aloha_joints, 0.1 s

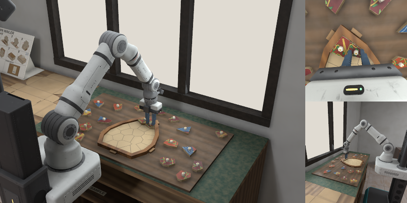R joints 6 47 98 0 35 -6, 618 -63 790, 0 0 -100, 0 -100 0, 26. Torso joints 476. Base. Camera -787 -958 1849, 74 46 -49, 53 -85 0
[0.112, 0.813, 1.712, -0.002, 0.614, -0.109, 0.24, 0.476, 0.000, 0.000, 0.000]

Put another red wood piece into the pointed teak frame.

[0.108, 0.780, 1.723, -0.002, 0.637, -0.104, 0.24, 0.476, 0.000, 0.000, 0.000]
